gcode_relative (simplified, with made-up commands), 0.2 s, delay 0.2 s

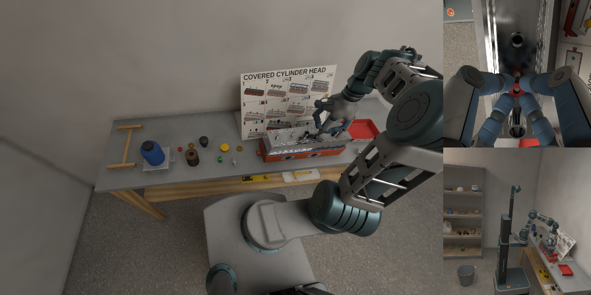R 359 -324 158, -1 3 -100, 67 -74 -3, 16, tips 0 -18 156, 17 0 156, 0 17 156, -18 0 156. Base. Head -10 58. Camera 8 151 696, 52 -9 -85, -17 -99 0

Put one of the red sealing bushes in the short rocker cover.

G91 G1 X-0.2 Y-0.2 Z-5.1 A0.0 B0.0 C0.0 S0.7
M100 (index) 0.1 1.0 -0.3
M100 (middle) 0.0 -0.7 -1.2
